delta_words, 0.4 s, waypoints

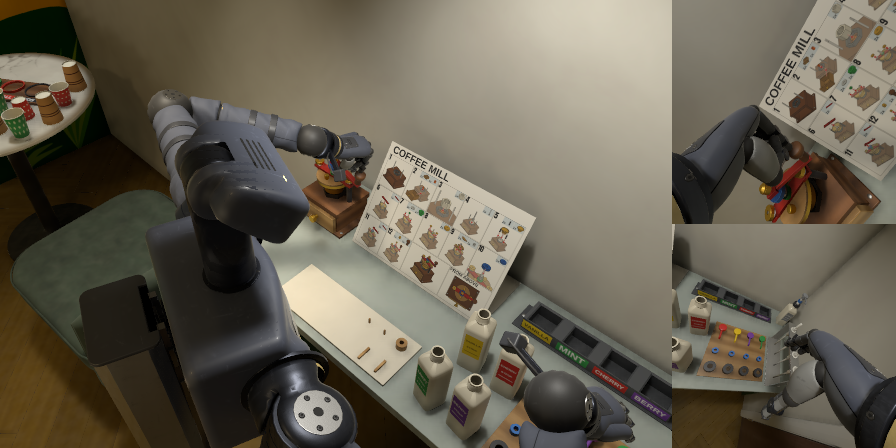R 337 800 382, 0 100 0, 91 0 41, 96, tips 15 -12 123, 21 106 124, 4 106 125, -13 107 122, -28 104 102. L 51 920 1153, 9 93 35, -89 24 -40, 0, tips 21 -44 80, 18 -48 124, 6 -43 75, -10 -40 66, -22 -38 60. Base. Camera 1939, -1 70 72, 100 1 0

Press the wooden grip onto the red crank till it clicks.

R down 2 near 2 tipaway 0 L left 8 down 16 away 10 tipnear 1 tipleft 1t501500500i501504499r500500500l500500500 B500500500
